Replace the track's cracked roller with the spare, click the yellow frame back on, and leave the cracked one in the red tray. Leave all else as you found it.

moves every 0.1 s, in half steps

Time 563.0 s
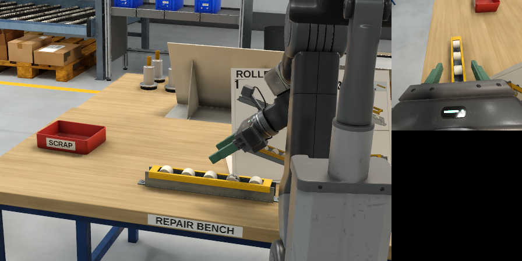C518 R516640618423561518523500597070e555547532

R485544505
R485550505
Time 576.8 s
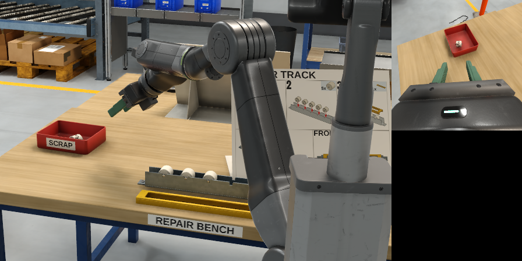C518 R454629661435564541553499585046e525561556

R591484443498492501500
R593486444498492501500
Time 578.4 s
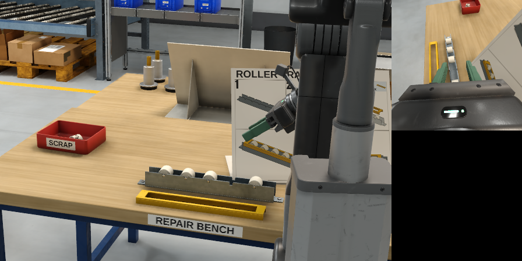C518 R538627617426562526533499594046e557546522

R600514463498492501500
R600516463497492499500
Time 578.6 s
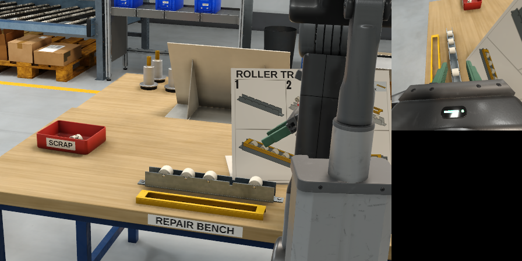C518 R546628614425562525531500595046e559546523

R601520465499492498500
R601522467500492500500
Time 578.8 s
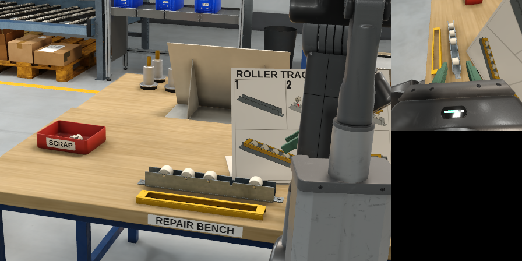C518 R557630610425562523529500596046e562546525

R601524472500492500500
R599530472500494500503
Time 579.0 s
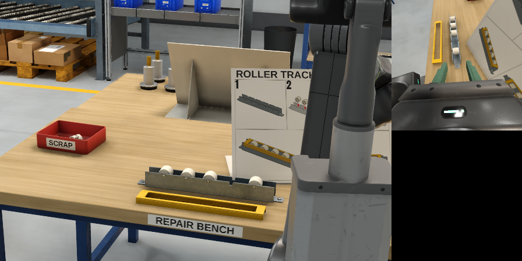C518 R568633606424561521526499597046e566547529

R592536476500494500500
R581542481
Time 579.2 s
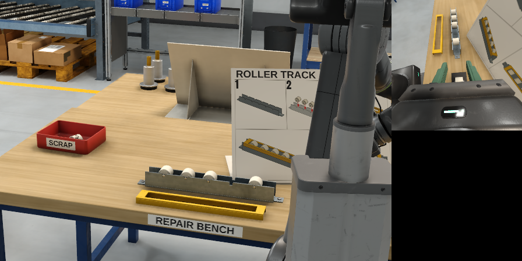C518 R578637603423561519524499597046e571549533

R550544490
R522540495499498498500
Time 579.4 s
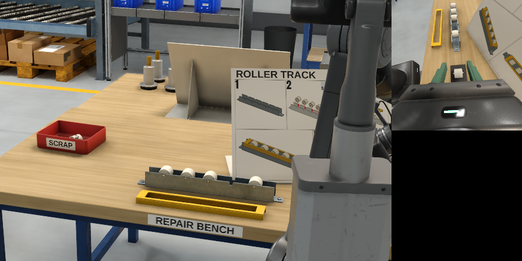C518 R584641602423561519523499597049e576550536

R504524498
R500508500
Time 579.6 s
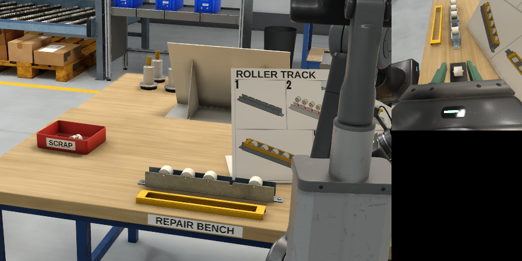C518 R585645602423561518523500597049e577551538

hold
hold
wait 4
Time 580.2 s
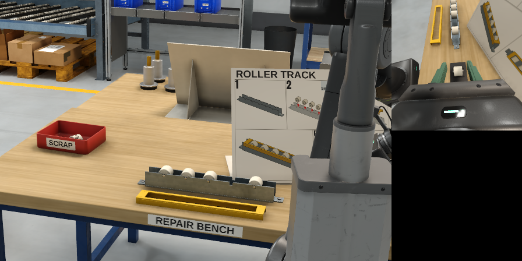C518 R585645602423562518523500597049e577551538

R496500500
R496502500
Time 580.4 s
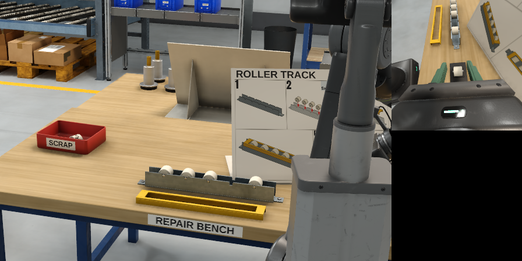C518 R585645602423562518523500597049e577551538

hold
hold
hold
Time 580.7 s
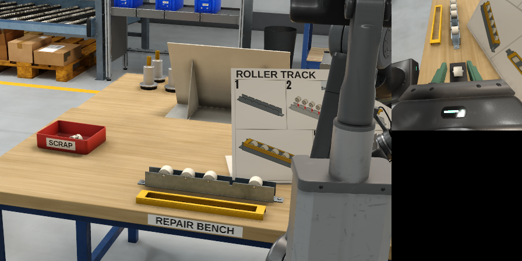C518 R585645602423562518523500597049e577551538

R494512501
R490528502
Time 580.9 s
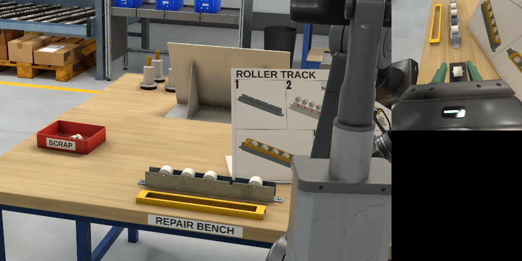C518 R584646602423562518523499597049e577552539

R489532500
R492530501
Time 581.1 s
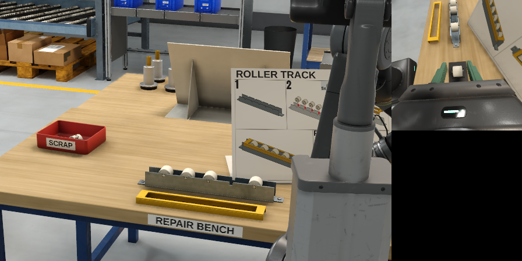C518 R583650602423562518523500597049e578552541

R496526500500498500500
R497522499500498500460
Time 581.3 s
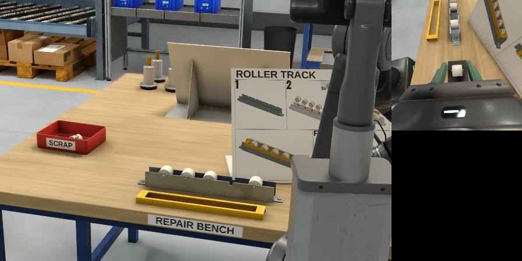C518 R583654603423561517522500598049e579553543

R499514498500500500460
R499506498500500500460
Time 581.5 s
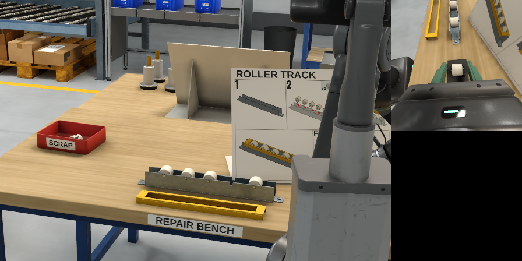C518 R583655603423561517522500598049e580554544

hold
R497500499500500500472
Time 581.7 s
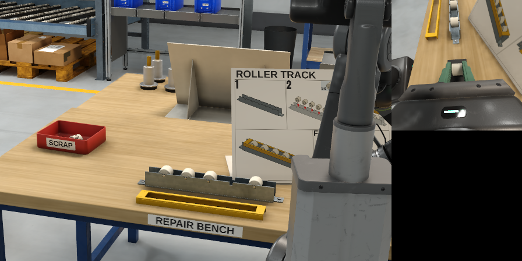C518 R583655603423561517522500598026e580554544

hold
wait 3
R499476498
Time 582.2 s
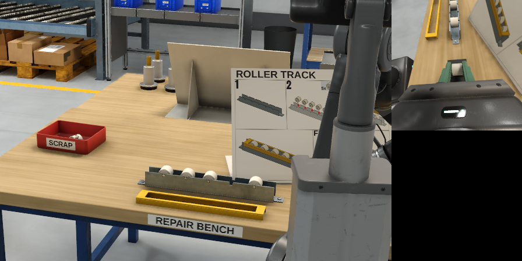C518 R583655603423561517522500598026e580554544

R497450499
R487434501
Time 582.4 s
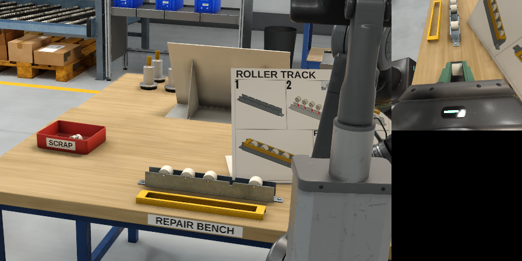C518 R583650603423561517522500598026e578552541

R471430504
R440448512
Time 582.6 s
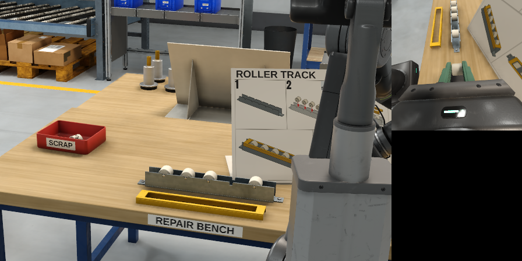C518 R580642603423562517522500598026e574550537

R412476518
R397492520
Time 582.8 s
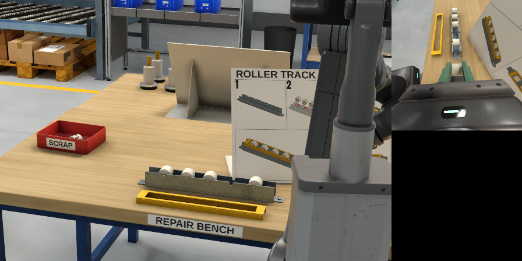C518 R571639605423562517522500598026e569549534

R395496521
R395498521500502500500
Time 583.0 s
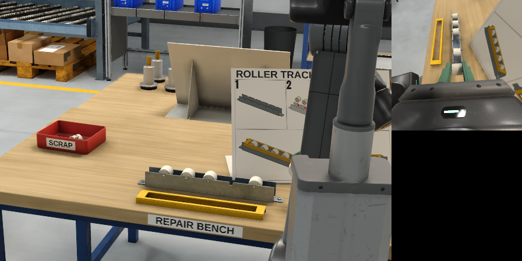C518 R559639608423562517522500598026e565548532

R395500521
R395500521
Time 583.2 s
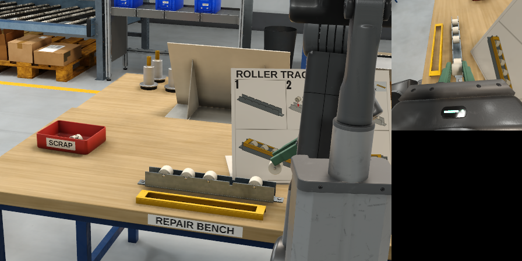C518 R550639610423562517522500597026e562547531

R398500522
R410508519
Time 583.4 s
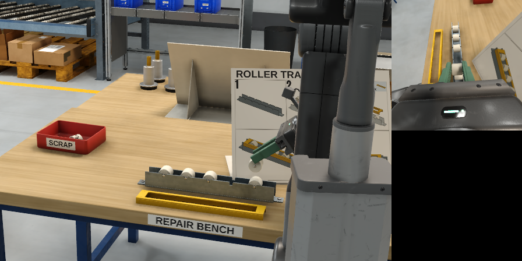C518 R539639613423562517522500597026e559547530

R426518516
R456528509
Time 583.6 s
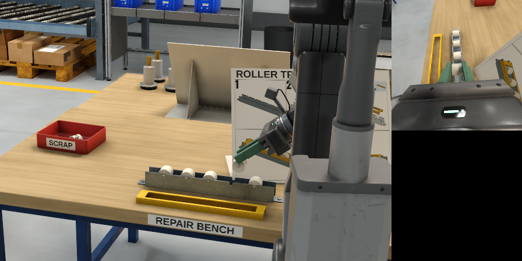C518 R528641615423562517522500597026e557547532

R482534504
R496522500
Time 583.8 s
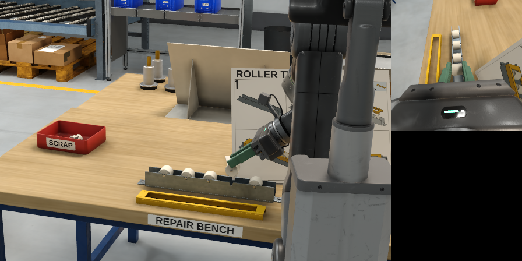C518 R526644616423562517522500597026e557548534

hold
hold
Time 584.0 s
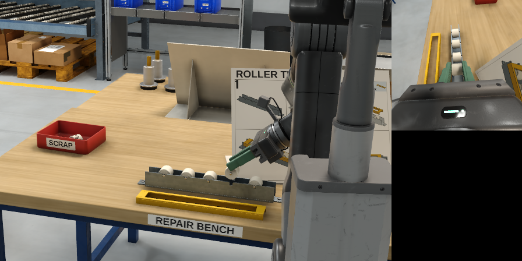C518 R525646616423562518523500597026e557548535

R502500499
hold
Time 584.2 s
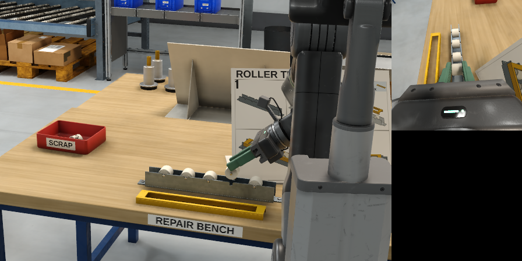C518 R525646616423562518523500597026e557548535

hold
hold
R501500497
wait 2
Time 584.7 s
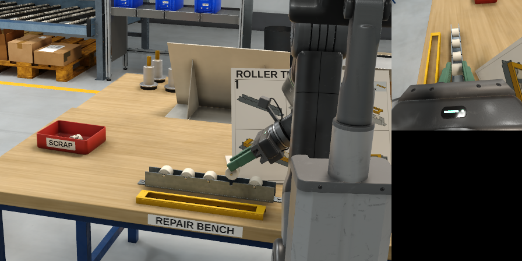C518 R526646616423562518523500597026e557548535

hold
R500510500
R502522499
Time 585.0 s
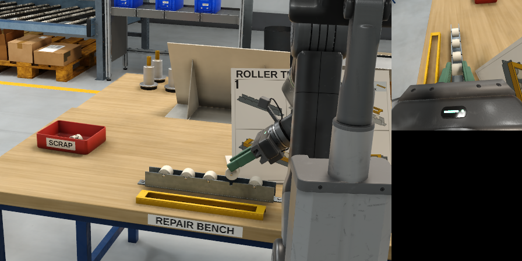C518 R526647616423562518523500597026e557548536

R502522499
R500516500
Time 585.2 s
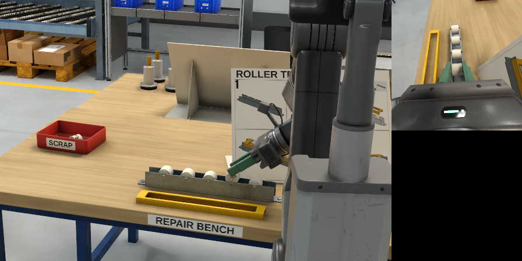C518 R526650616423562518522500597026e557549538

R500514500
R499514498
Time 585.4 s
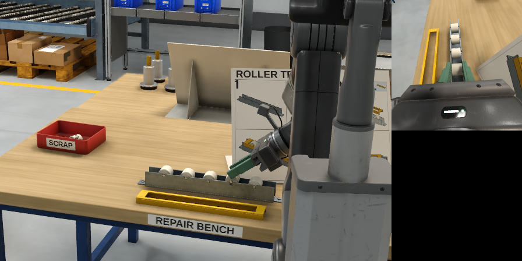C518 R526651616423562518523500597026e558549539

R499508498
hold
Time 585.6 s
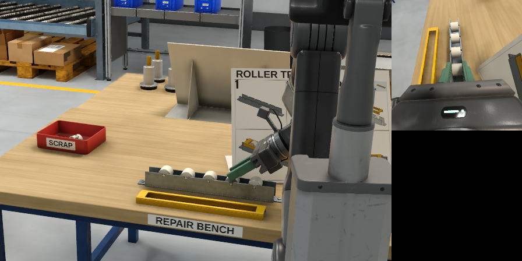C518 R526652616423561518523500597026e558549540

hold
R499502498500500500516
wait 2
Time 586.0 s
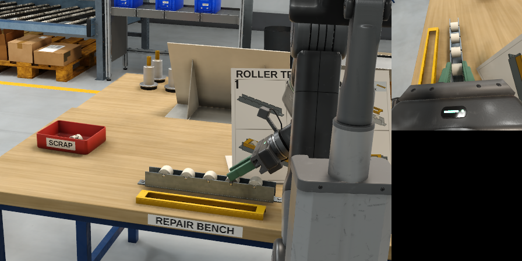C518 R526652616423561518523500597026e558550540

hold
hold
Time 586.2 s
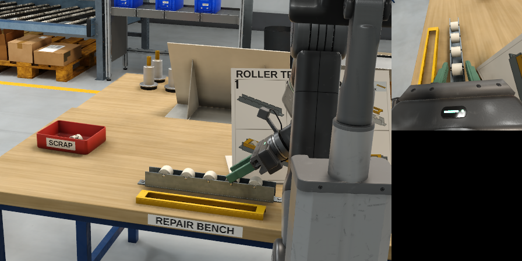C518 R526653616423561518523500597042e558550540

hold
R501486497
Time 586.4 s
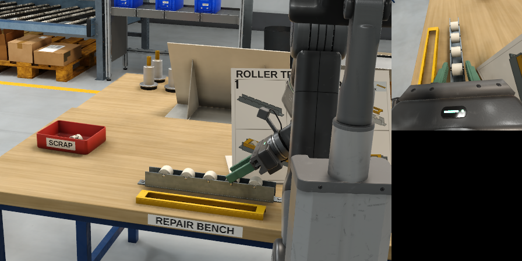C518 R526653616423561518523500597042e558550540

R499466498
R486458484500500500524
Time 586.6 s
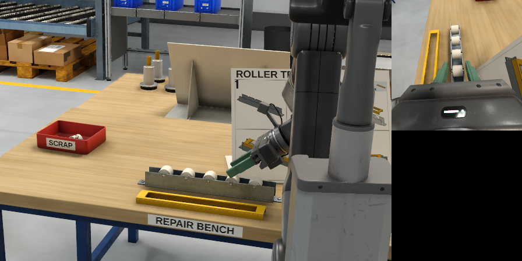C518 R525648615423561518523500597042e557549537

R462464460
R444476440
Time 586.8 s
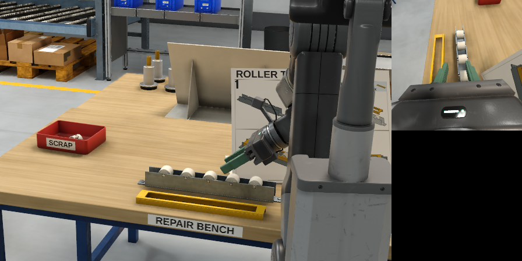C518 R520645610423562518523500597042e556547531

R435490429
R439508433
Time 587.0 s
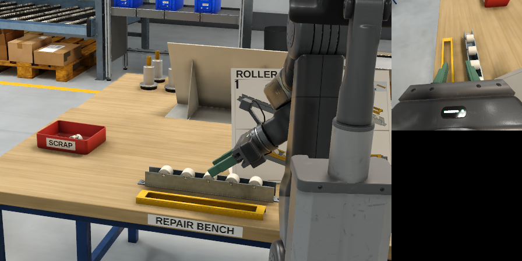C518 R513644602423562518523500597042e555546523

R452528447
R469538466
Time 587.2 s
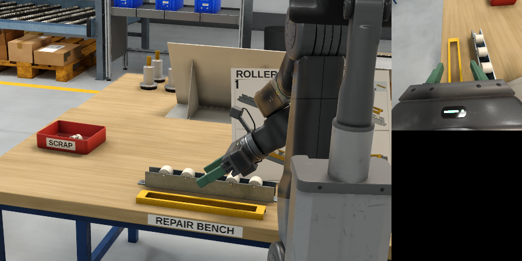C518 R508648597423562518523500597066e554545520

R486538484
R498528495
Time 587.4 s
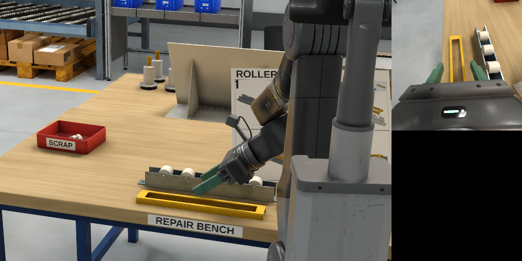C518 R507652596423562518523500597066e554546522

R502514499
hold
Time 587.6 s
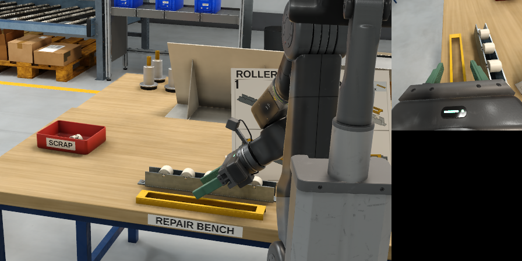C518 R507653596423561518523500597066e553546524

hold
R499518498
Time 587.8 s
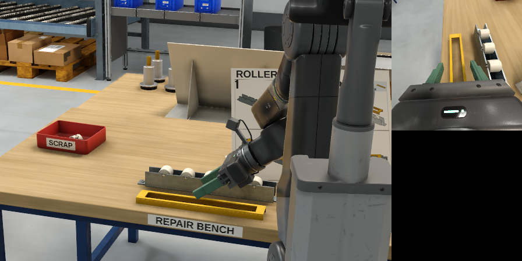C518 R507654596423561518523500597066e553546524

R499536498
R500542500
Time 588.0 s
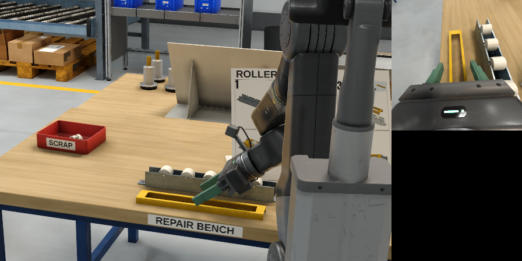C518 R507657596423561518522500597066e553547528

R500534500500500500460
R500520500500500500460
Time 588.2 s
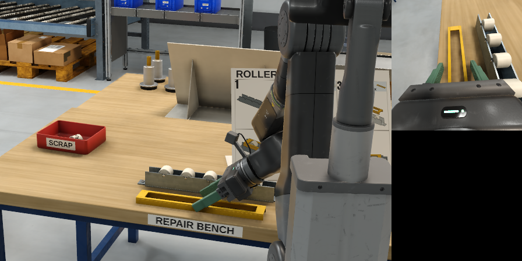C518 R507662596423561518523500597066e552547532

R502508499500500500460
hold
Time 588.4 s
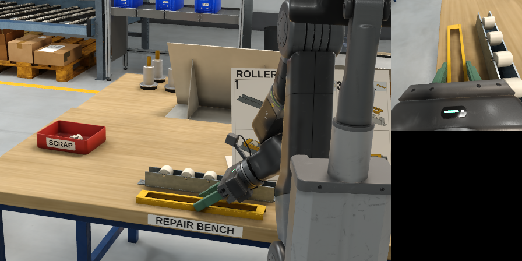C518 R507662596423561518523500597045e552548533

R499498498500500500460
R499498498500500500490
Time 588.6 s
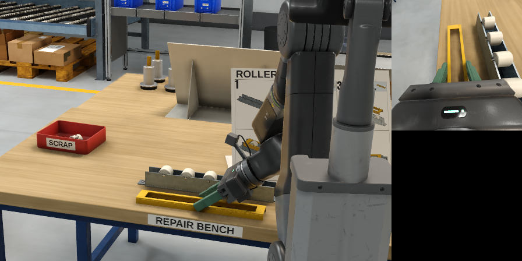C518 R507662596423561518523500597044e552548533

R499500498502500499490
R500500500502500499490
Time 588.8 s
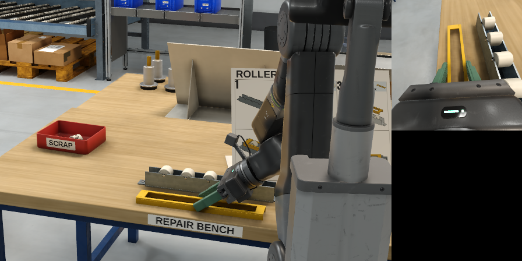C518 R507662596423561518523500597044e552548533

R502500499500500500500
hold
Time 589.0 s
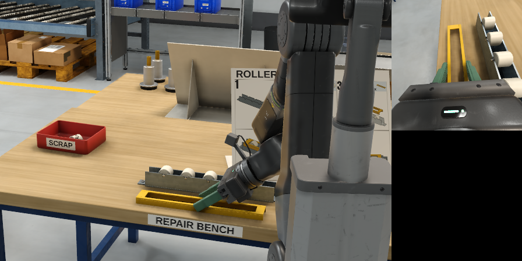C518 R507662596423561518523500597044e552548533

hold
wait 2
R499474498
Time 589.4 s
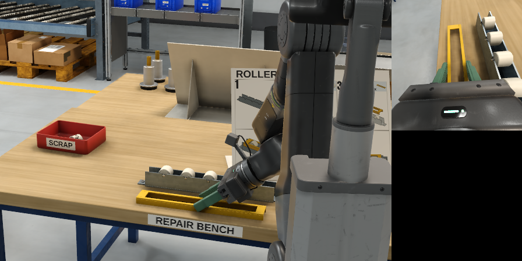C518 R507662596423561518523500597044e552548533

R500450500
R502430505
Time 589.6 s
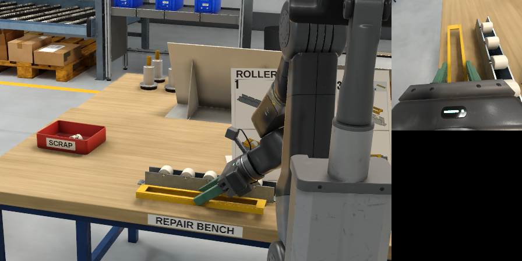C518 R507659596423562518523500597044e553547527

R504424518
R511442548
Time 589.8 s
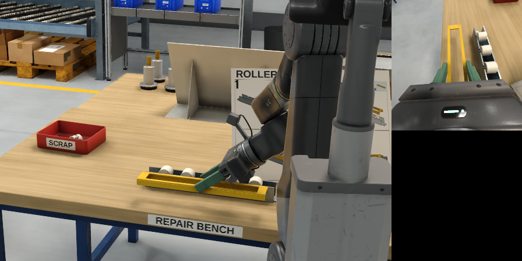C518 R507649598423562518523500597044e554546521

R518468578
R520490592
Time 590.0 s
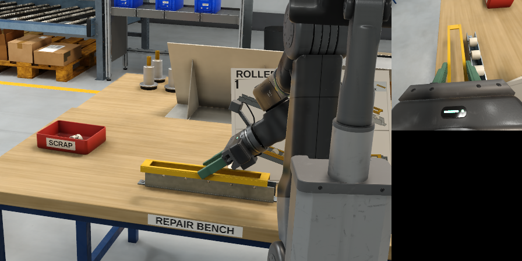C518 R509645606423562518522500597044e554546525

R517504582
R512518551
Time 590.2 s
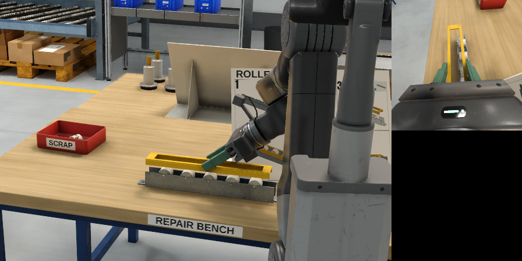C518 R511645616423562517522500597044e554548534

R506528524
R502520505
